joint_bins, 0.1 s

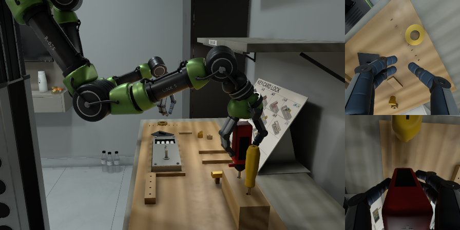R joints 14 26 87 13 -77 159, 662 -348 169, -2 -2 -100, -99 -13 2, 43, tips 0 -28 144, 12 33 146, -12 31 147. L joints 7 -1 112 -26 -80 -140, 489 317 96, 0 1 -100, 66 75 0, 21, tips 0 20 145, 12 -19 146, -12 -19 146. Torso joints 719. Base. Camera 439 -1056 465, 5 96 -27, 100 -5 0

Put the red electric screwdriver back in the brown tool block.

128 128 128 128 128 128 120 128 127 128 128 127 128 128 128 128 128 128 128 128 128 128 43 128 128 128 128 128 128 128 128 128 128 128 128 128
